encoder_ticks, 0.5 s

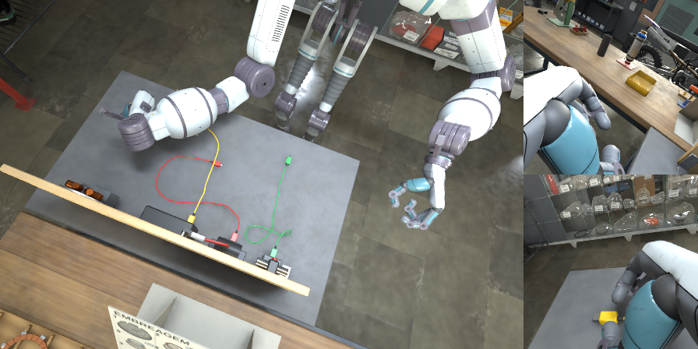R joints 53 -7 27 76 -76 -115 150, 630 -510 40, 2 -69 -73, -100 -2 0, 15, tips 24 34 133, 26 83 135, 9 54 93. L joints -7 46 19 134 18 -51 103, 575 425 189, 68 -46 -57, -57 -82 0, 12, tips 24 -36 134, 26 -81 135, 8 -54 93. Torso joints 499. Camera 933 110 935, -33 -9 -94, -48 87 8
2654,1969,2354,2908,1178,739,3755,15,24,34,133,26,83,135,9,54,93,1972,2570,2261,3570,2252,1472,3224,12,24,-36,134,26,-81,135,8,-54,93,499

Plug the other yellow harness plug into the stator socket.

2602,2007,2311,2911,1256,740,3777,15,24,33,133,26,83,135,9,54,93,1971,2570,2261,3570,2252,1473,3224,12,24,-36,134,26,-81,135,8,-54,94,499
